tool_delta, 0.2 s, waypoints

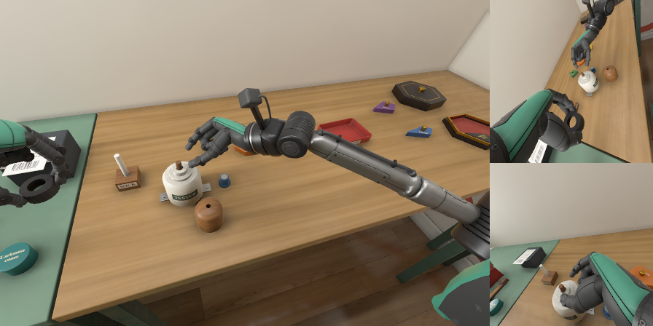R -96 335 341, -78 58 -25, -30 0 95, 22, tips 15 21 125, 15 73 126, 6 44 74, -10 40 66, -21 39 59. L -296 280 206, 1 100 0, -54 1 -84, 37, tips 15 -20 124, 24 -72 125, 7 -73 125, -10 -43 55, -22 -42 50. Base. Head -17 39. Camera 1284, 3 73 69, 100 -4 0

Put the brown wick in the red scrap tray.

R497501534500500500499t500500500i500500500m500500500r500499499l500500500 L500500500500500500485t500490498i499503499m500506498r500500500l501502502 B500500500
